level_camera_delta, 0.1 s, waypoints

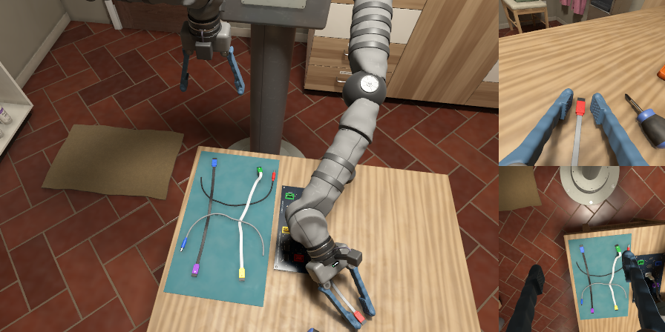R -89 584 615, 0 100 0, 100 0 -8, 124. L 253 825 138, 51 50 -70, -81 0 -58, 29. Camera 843, 0 84 55, 100 0 0

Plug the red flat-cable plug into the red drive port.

R500500500 L501501500500501500471
